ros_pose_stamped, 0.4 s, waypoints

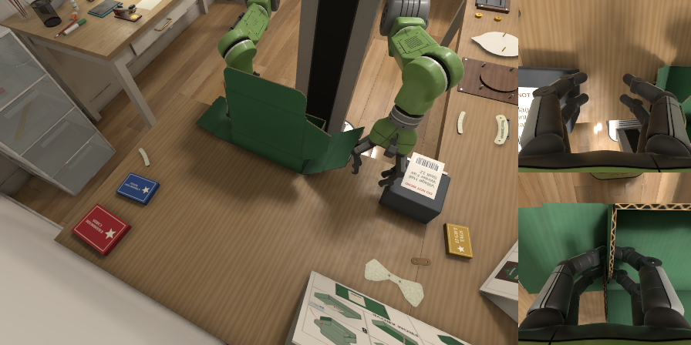R 460 -111 817, 5 0 -100, 3 100 0, 0, tips 18 -1 144, 18 13 145, -18 7 144, -18 -7 144. L 526 284 882, 28 -8 -96, -6 -100 6, 51, tips 18 33 147, 18 -33 147, -18 -33 146, -18 33 147. Base. Camera 946 219 1463, -45 -27 -85, -44 90 -6
right_pose: {position: {x: 0.4603, y: -0.1109, z: 0.8170}, orientation: {x: 0.017, y: 1.000, z: -0.001, w: 0.025}}
right_gripper: {position: 0.0000}
right_thumb: {thumb_x: 0.0180, thumb_y: -0.0012, thumb_z: 0.1444}
right_index: {index_x: 0.0184, index_y: 0.0129, index_z: 0.1449}
right_middle: {middle_x: -0.0184, middle_y: 0.0068, middle_z: 0.1439}
right_ring: {ring_x: -0.0184, ring_y: -0.0070, ring_z: 0.1439}
left_pose: {position: {x: 0.5258, y: 0.2837, z: 0.8816}, orientation: {x: 0.989, y: -0.027, z: 0.144, w: 0.035}}
left_gripper: {position: 0.0506}
left_thumb: {thumb_x: 0.0181, thumb_y: 0.0335, thumb_z: 0.1468}
left_index: {index_x: 0.0184, index_y: -0.0331, index_z: 0.1468}
left_middle: {middle_x: -0.0184, middle_y: -0.0334, middle_z: 0.1463}
left_ring: {ring_x: -0.0184, ring_y: 0.0333, ring_z: 0.1468}
base: {forward: 0.0000, left: 0.0000, turn_left: 0.000}

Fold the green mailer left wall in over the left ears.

right_pose: {position: {x: 0.4586, y: -0.1115, z: 0.8124}, orientation: {x: 0.018, y: 1.000, z: -0.001, w: 0.024}}
right_thumb: {thumb_x: 0.0180, thumb_y: 0.0046, thumb_z: 0.1419}
right_index: {index_x: 0.0184, index_y: 0.0053, index_z: 0.1423}
right_middle: {middle_x: -0.0184, middle_y: -0.0054, middle_z: 0.1380}
right_ring: {ring_x: -0.0184, ring_y: 0.0049, ring_z: 0.1388}
left_pose: {position: {x: 0.5182, y: 0.2041, z: 0.9312}, orientation: {x: 0.973, y: -0.033, z: 0.229, w: 0.008}}
left_gripper: {position: 0.0508}
left_index: {index_x: 0.0184, index_y: -0.0330, index_z: 0.1468}
left_middle: {middle_x: -0.0184, middle_y: -0.0335, middle_z: 0.1462}
left_ring: {ring_x: -0.0184, ring_y: 0.0331, ring_z: 0.1469}
base: {forward: 0.0000, left: -0.0001, turn_left: 0.000}
